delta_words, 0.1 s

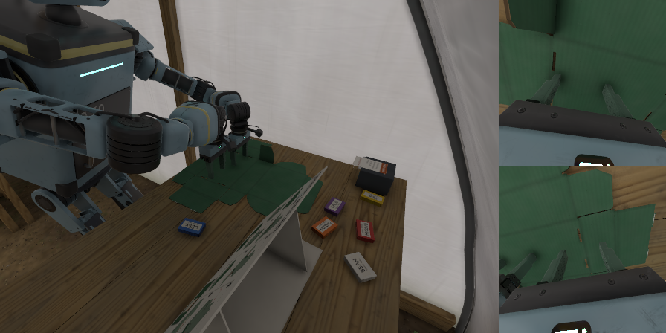R -113 478 684, 1 100 1, -49 1 -87, 60. L -37 524 846, 0 100 0, -50 0 -87, 80. Base. Camera 544, 1 56 83, 100 -1 0

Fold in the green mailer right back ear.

R left 10 up 4 near 47 tipaway 0 L left 2 down 15 away 2 B500500500
